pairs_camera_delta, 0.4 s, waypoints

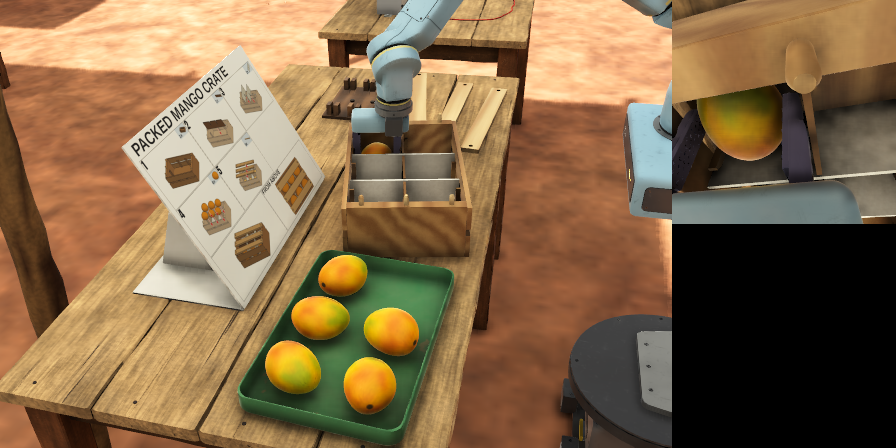R 111 -138 1397, 5 79 61, 100 0 -7, 63. Camera 708, -4 -84 -54

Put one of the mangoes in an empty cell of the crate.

position x=+0 y=+10 z=+6 rotation rx=+0.0 ry=-0.1 rz=+0.2 grip=-1
